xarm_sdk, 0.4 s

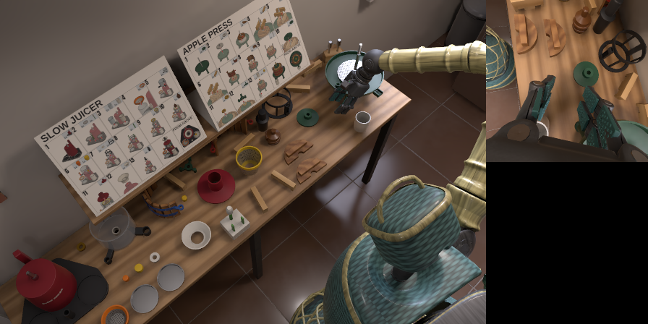R 703 -359 907, 15 41 -90, 95 -30 2, 52. Base. Camera -47 446 2323, 45 -22 -87, -52 -85 -5
arm.set_servo_cartesian([702.7, -358.8, 906.8, 179.0, -25.9, 72.8])
arm.set_gripper_position(394)
base.move(0.0, 0.0, 0.0)

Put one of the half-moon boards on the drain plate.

arm.set_servo_cartesian([701.3, -260.5, 892.4, 179.4, -21.3, 85.4])
